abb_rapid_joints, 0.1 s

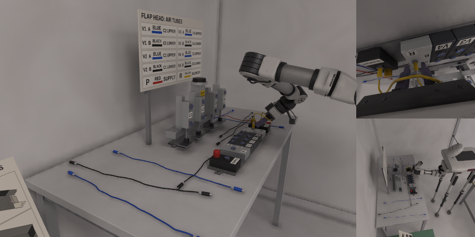R joints -2 102 110 121 127 91 54, 628 -328 925, 68 2 -73, -2 100 1, 28. Torso joints 688. Base. Camera 350 891 1300, 50 -82 -28, -85 -53 1
MoveAbsJ [-1.8,101.7,110.2,121.1,127.0,90.9,54.2], vmax, fine, tool0;
g_MoveTo 28.5;
Set_torso [688.2];
Set_base [0.0,0.0,0.0];

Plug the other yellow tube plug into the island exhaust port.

MoveAbsJ [-1.2,101.8,105.1,120.1,119.0,95.6,52.1], vmax, fine, tool0;
Set_torso [686.3];
